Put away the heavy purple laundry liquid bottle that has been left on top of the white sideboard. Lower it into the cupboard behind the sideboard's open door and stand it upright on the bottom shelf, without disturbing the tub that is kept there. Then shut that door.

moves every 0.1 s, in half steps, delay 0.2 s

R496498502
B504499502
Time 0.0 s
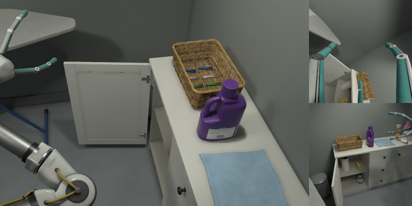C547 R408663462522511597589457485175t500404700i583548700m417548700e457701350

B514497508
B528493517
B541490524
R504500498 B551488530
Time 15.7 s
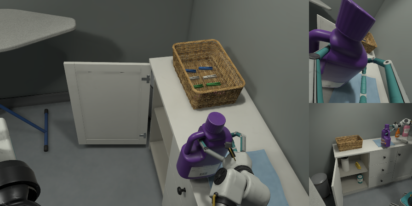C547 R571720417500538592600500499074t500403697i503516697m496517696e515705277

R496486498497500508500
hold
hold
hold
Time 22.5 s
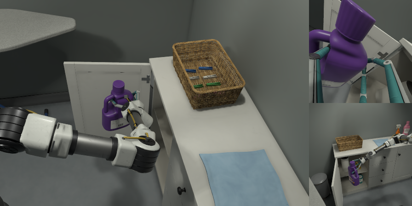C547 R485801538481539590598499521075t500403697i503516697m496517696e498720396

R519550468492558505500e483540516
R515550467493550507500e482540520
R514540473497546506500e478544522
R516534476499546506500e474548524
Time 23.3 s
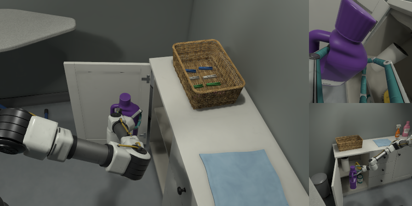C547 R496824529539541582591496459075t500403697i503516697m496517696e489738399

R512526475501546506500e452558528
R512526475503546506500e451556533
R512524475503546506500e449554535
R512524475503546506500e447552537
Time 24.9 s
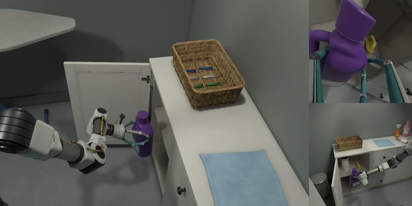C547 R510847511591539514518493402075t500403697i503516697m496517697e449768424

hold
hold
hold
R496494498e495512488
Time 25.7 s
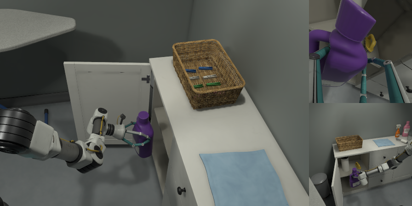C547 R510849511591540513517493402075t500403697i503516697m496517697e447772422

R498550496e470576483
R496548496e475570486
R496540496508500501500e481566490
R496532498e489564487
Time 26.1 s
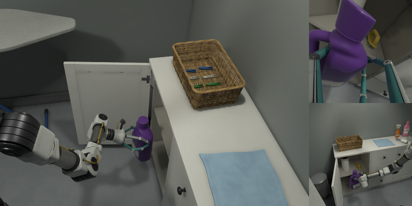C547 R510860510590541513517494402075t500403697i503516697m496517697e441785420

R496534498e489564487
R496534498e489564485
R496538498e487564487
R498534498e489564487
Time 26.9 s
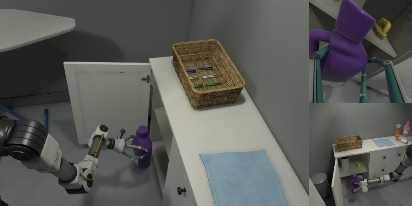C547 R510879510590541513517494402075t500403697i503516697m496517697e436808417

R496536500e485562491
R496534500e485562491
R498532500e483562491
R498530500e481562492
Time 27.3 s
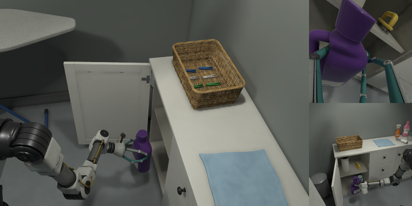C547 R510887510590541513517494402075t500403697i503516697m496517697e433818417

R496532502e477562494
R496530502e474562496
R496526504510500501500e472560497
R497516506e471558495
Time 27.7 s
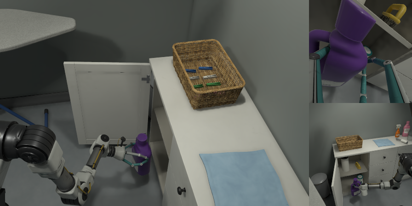C547 R510895510590541513517494402075t500403697i503516697m496517697e429829416

R499500506e474542500
R498488504512500503500e478522502
hold
R496484500514498503500
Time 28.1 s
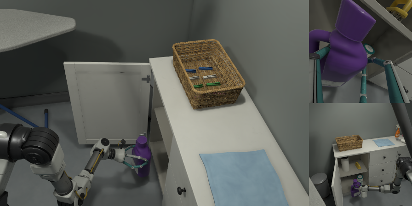C547 R510900511591540513517494402075t500403697i503516697m496517697e424837416

R496490498
hold
hold
Re493502507
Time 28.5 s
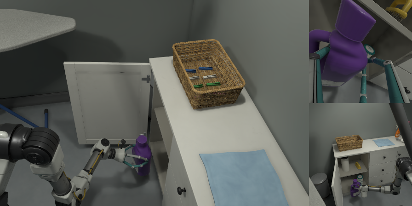C547 R510899511591540515517497402075t500403697i503516697m496517696e423837416

Re471504513
Re447506519
Re424506527
Re401506537
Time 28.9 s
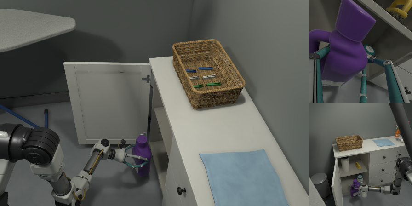C547 R510899511591540515518497402075t500403697i503516697m496517696e423837416

R504488502e398506543
R515492507e404506551
R525500512508498503500
R542504518508496501500
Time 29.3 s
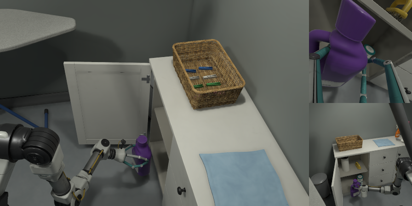C547 R511899512591540515517497402075t500403697i503516697m496517696e412838421

R557502527508494503500
R565500530
R575498527510496503500
R578496523
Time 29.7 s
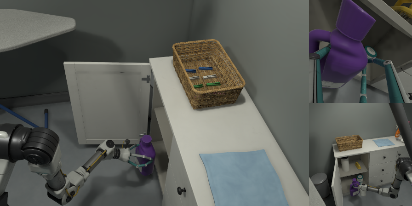C547 R519902516590540517520496402075t500403697i503516697m496517697e417837427

R578492519
R580486517
R582486515
R582486515
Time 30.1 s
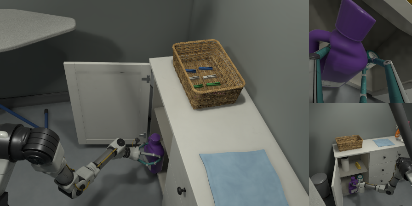C547 R533904520590539518521497402075t500403697i503516697m496517697e428835434

R580486515
R578486515
R570492514
R559500513
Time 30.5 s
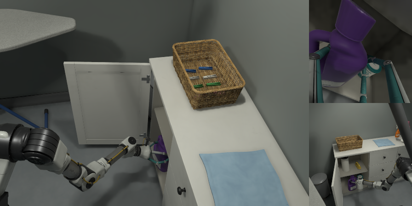C547 R548904523590539518521497402075t500403697i503516697m496517696e439830442

R543508508
R527512506
R514508499
R506506495
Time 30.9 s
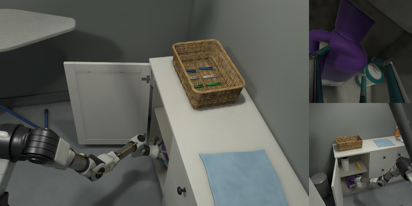C547 R559907526590539518521497402075t500403697i503516697m496517696e448823452

R499506492t500555509i465466473m534465474
hold
Ri464467473m532465476
hold
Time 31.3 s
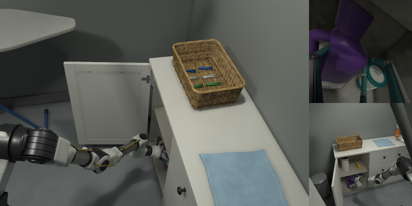C547 R561907527590539520521500402074t500402697i505515697m498517695e450820456

hold
R493504489500502502500t500503502i495494495m503494496
R493504489t500478491i511506499m488507499
Rt500473487i510505497m490505497
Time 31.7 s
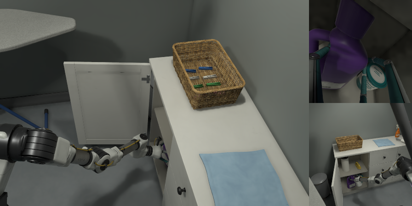C547 R561907527590539520521501402075t500401697i505516697m497517696e450820456

Rt500474486i512508499m487508500
R495504490500502498500t500479486i513508501m489507501
Ri509504503m492504503
R494498497500500498500t500503503i506498504m493497504
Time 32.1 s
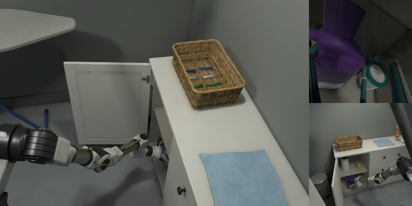C547 R561909526590539519520501402115t500367680i518523695m484524694e451819458

Rt500514510i502495502m496494503
Rt500516512
R493492495t500512508i501497500m498496501
Rt500510506i501498501
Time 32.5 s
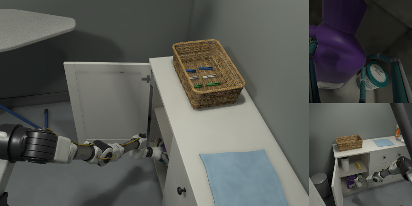C547 R561909526590538519521501402114t500373685i525521698m477521698e453815462

hold
Rt500505502
Rt500500499
Rt500494496
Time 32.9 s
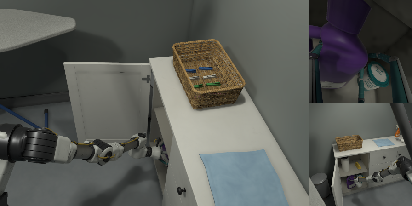C547 R560910527590539519521501402108t500382690i526519699m475519698e453815462

R497490486t500490493
R490486483t500489493e491534449
R470484483e476556416
R454476480t500502502i500499500m499499500e461564403
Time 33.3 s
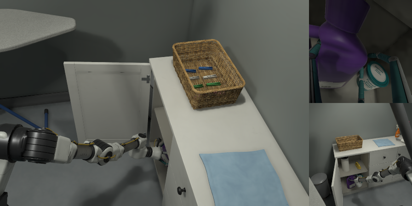C547 R561909525590539519520500402115t500372683i526519699m475518698e452817459

R441472473t500507505i501498500m499498501e449562400
R434462464t500509507i501498500m499498501e443554399
R428456456i501498500e441546399
R421454453t500502501m499499500e439538403
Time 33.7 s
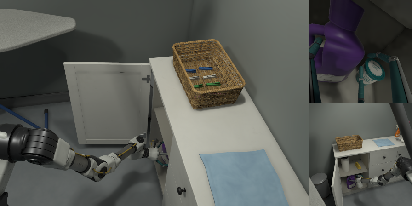C547 R553907522590539519520500402113t500375685i526517699m474517699e444829440

R417450453e438530409
R411444454
R405438452
R401434453
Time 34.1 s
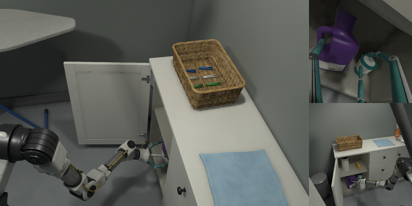C547 R537898513590539519521500402110t500378688i527516699m473516699e433835422

R406422462500502500500
R422406483500508502500
R440388503500514504500
R453378516499520506500
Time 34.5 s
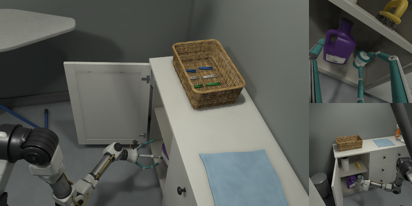C547 R523887506590540519520500402110t500378688i527516699m473516699e421837409

R460372524499522506500
R464370525499522508500
R464370527499522508500
R464368527501524508500e485492600
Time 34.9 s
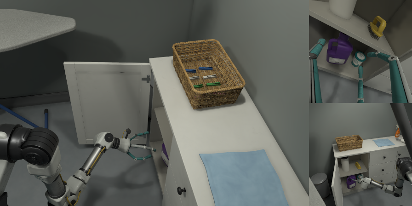C547 R514864509590544507508500400110t500378688i527516699m473516699e415838418

R464368527501522508500
R467368529503520508500
R469368531505518510500
R473368533507516511500
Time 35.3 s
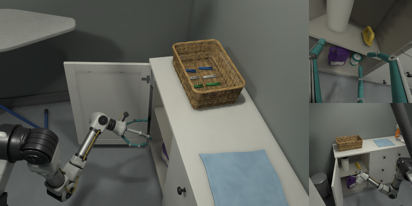C547 R507842513587549496495501400110t500378688i527516699m473516699e412836435

R477366534509514513500
R481366536511510513500e495448625
R484368540513508515500e484436630
R490368543516504517500e486424630
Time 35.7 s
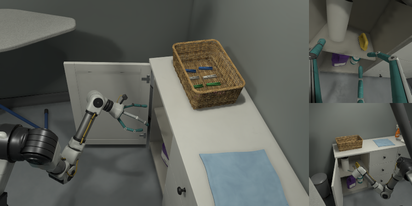C547 R503822518583555492487505401110t500378688i527516699m473516699e410830455

R496370547520502518500e476408633
R503370550522498522500e490398627
R505374554522494524500e503388622
R507376558522492526500e501372618
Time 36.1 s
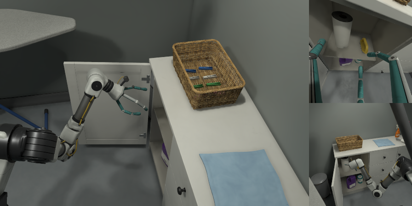C547 R501800526576565496483513402110t500378688i527516699m473516699e406815479

R502382564520494524500e502366606
R489390575518494524500
R474402585514494521500
R458420594509496515500
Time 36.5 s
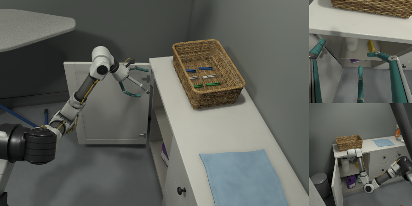C547 R501778540563577508484524404110t500378688i527516699m473516699e407792498

R443438600507498509500
R429456603505498506500
R421468602
R415476602
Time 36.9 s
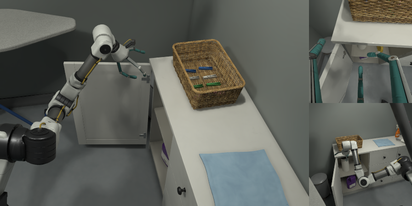C547 R493767555557581513484526405110t500378688i527516699m473516699e405776506

R415480602502500500500
R415482602
R417492600
R417508598e501460510
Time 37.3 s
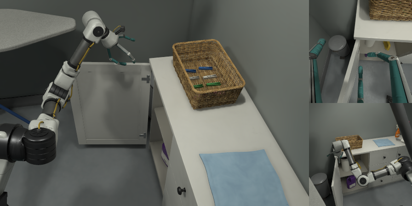C547 R477764576556582513483526405110t500378688i527516699m473516699e400766508

R427538585e507484505
R445576563
R465598539
R482600520
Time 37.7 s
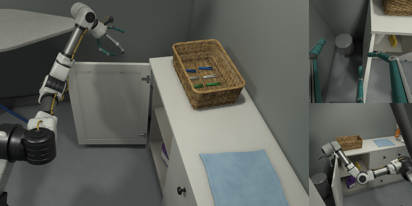C547 R465767590557581513483527405110t500378688i527516699m473516699e399762509

R492584505
R498562498
R498540498
hold
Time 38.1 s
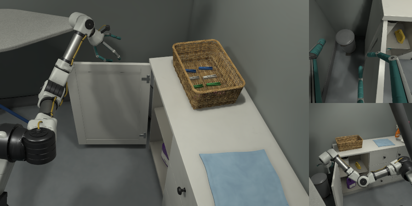C547 R462784594556582513484527405110t500378688i527516699m473516699e396770507

R498506498
hold
hold
hold
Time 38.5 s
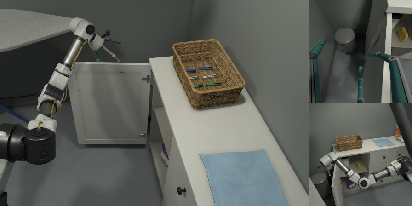C547 R462788594556582514484527405110t500378688i527516699m473516699e396772506

R485496469498494496500
R474498440495490492500e471556472
R472498416493488489500e480584460
R481500403491488487500i500508501e494590456
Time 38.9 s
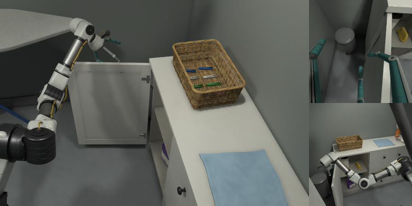C547 R460788591557581515487526404108t500378688i527510699m473516699e393776504

R491502398489488485500i500516501e494588452
R495504398487488485500i501518501e489580451
R501502400487488485500i501508501
R507502401487490485500i501495500
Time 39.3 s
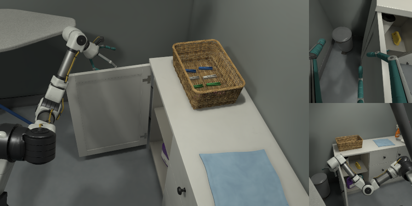C547 R459789576562577515496522403112t500378688i526521700m473516699e390792495

R515504402487490485500i500490499
R521506402487490487500i499491499
R529506403487492489500
R535506404489492491500e520552456
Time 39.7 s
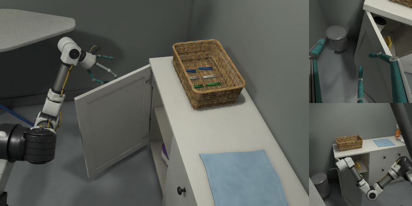C547 R461789559568572514505515401112t500378688i528519700m473516699e389804486

R540508410489494491500
R544510414489494493500
R551508419491494493500e519536464
R557508421491496495500e513530469
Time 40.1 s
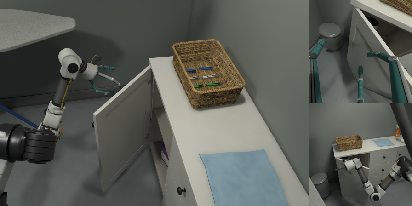C547 R468791542571569513511508401110t500378688i527516699m473516699e392813478

R563510424492496497500
R568512426494496497500
R574512431494496499500
R580512434
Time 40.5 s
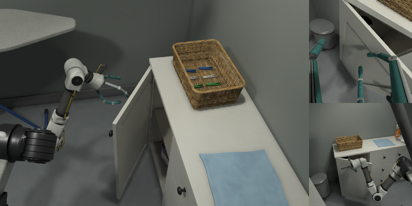C547 R479793529572568512514503401110t500378688i527516699m473516699e396818473

R581512442
R582512448498500502500
R578510457498500502500i503502501
R575508465498500502500i503502501e535498505
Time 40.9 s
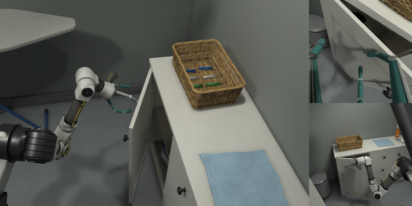C547 R493796518572568512516500401109t500378688i525514699m473516699e404821470

R566508472500500502500e527494510
R560508478500500504500i499500500e514488517
R555508481e506484522
R551506485500500502500e508484521
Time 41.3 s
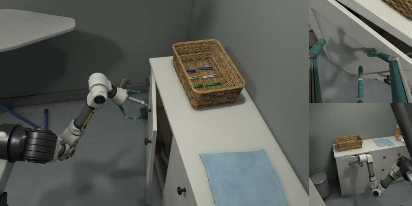C547 R507799512571570511516500401111t500378688i528516700m473516699e409820472

R545504488500500502500
R541504490500500502500
R537504493502500502500
R533502493502500502500
